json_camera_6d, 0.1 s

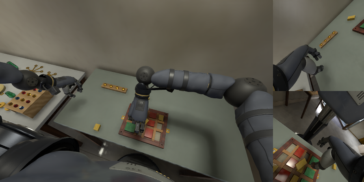R 24 142 494, 0 61 80, -24 77 -59, 68, tips 15 5 124, 24 89 125, 7 88 125, -10 40 66, -21 39 60. L -333 10 583, 0 60 80, -44 72 -54, 25, tips 15 -27 125, 24 -67 125, 6 -67 125, -10 -40 66, -21 -39 60. Base. Camera 634, 0 -60 -80
{"right": {"position": [0.024, 0.142, 0.494], "rotation": [0.972, 0.188, -0.144, -0.237, 0.773, -0.588], "gripper": 0.068, "thumb": [0.015, 0.005, 0.124], "index": [0.024, 0.089, 0.125], "middle": [0.007, 0.088, 0.125], "ring": [-0.010, 0.040, 0.066], "little": [-0.021, 0.039, 0.060]}, "left": {"position": [-0.333, 0.010, 0.583], "rotation": [0.897, 0.351, -0.268, -0.442, 0.717, -0.540], "gripper": 0.025, "thumb": [0.015, -0.027, 0.125], "index": [0.024, -0.067, 0.125], "middle": [0.006, -0.067, 0.125], "ring": [-0.010, -0.040, 0.066], "little": [-0.021, -0.039, 0.060]}, "base": [0.000, 0.000, 0.000]}

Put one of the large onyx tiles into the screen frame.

{"right": {"position": [0.028, 0.143, 0.510], "rotation": [0.939, 0.274, -0.210, -0.345, 0.747, -0.568], "gripper": 0.067, "thumb": [0.015, 0.006, 0.124], "index": [0.024, 0.089, 0.126], "middle": [0.007, 0.088, 0.125], "ring": [-0.010, 0.040, 0.066], "little": [-0.021, 0.039, 0.060]}, "left": {"position": [-0.333, 0.010, 0.582], "rotation": [0.897, 0.351, -0.268, -0.442, 0.717, -0.540], "gripper": 0.025, "thumb": [0.015, -0.027, 0.125], "index": [0.024, -0.068, 0.125], "middle": [0.006, -0.067, 0.125], "ring": [-0.010, -0.040, 0.066], "little": [-0.021, -0.039, 0.059]}, "base": [0.000, 0.000, 0.000]}
